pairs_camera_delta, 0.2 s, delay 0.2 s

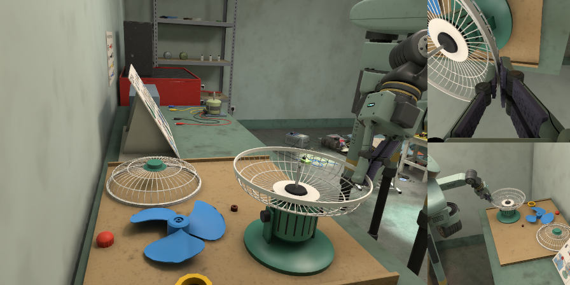R 268 60 541, -42 91 -5, 89 42 16, 3. Base. Camera 380, 5 -94 -33

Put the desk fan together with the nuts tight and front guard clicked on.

position x=-1 y=+6 z=+1 rotation rx=+0.6 ry=+0.2 rz=-0.4 grip=-3 | base forward=+0 left=+0 turn_left=+0.0
